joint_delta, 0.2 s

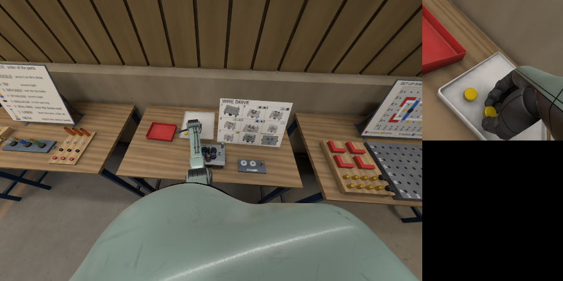R joints 18 28 62 0 -53 1, 738 -194 24, 0 0 -100, 95 -32 0, 18, tips 20 37 149, 31 74 150, 7 74 150, -13 52 68. Torso joints 720. Base. Head -26 56. Camera 94 -31 888, 50 -25 -83, -44 -90 0

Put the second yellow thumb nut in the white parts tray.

R499498502495499508486t501512497i499494498m500495498r500500500 B500500500 E501500
